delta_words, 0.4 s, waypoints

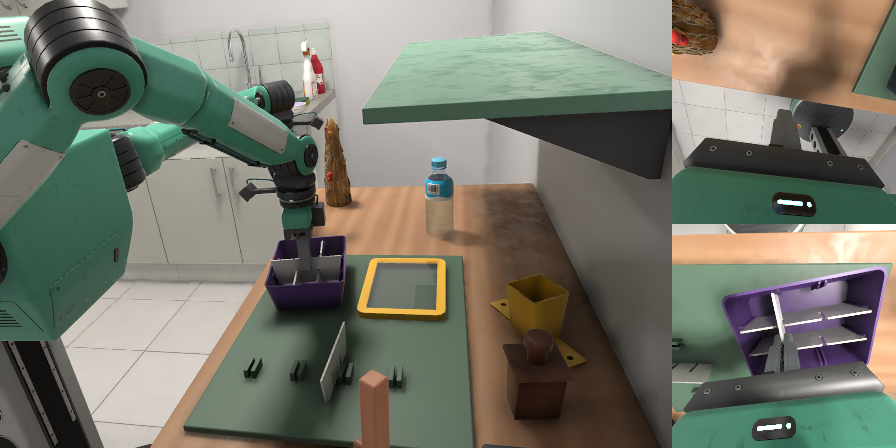R -98 432 807, 0 100 0, 3 0 100, 2. L -157 388 1144, 1 100 -1, -20 -1 -98, 0. Base. Camera 514, -4 41 91, 100 10 0

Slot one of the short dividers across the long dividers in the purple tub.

R down 9 close 2 L right 0 B500500500
